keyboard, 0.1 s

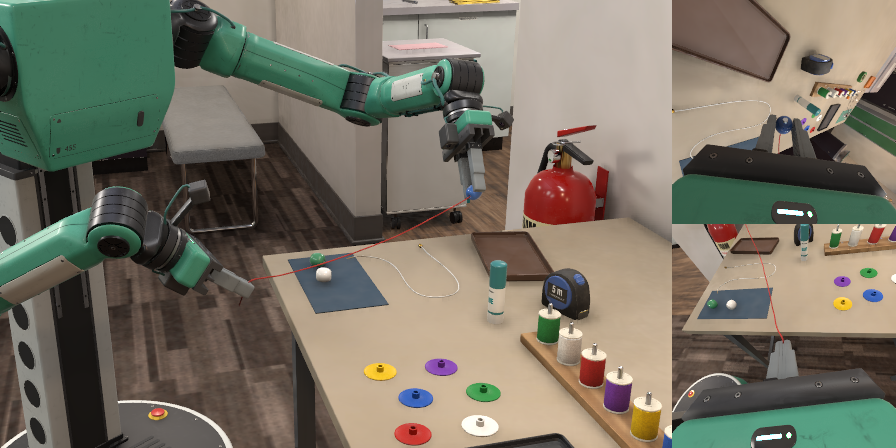R -136 517 1109, 71 61 35, 44 0 -90, 0. L 230 463 1381, 8 75 -65, 29 -64 -71, 24. Camera 1480, 0 36 93, 100 1 0

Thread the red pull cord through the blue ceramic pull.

R> d17 f4 w1 L> d14 f16 w7 i1 q3 j2 x24
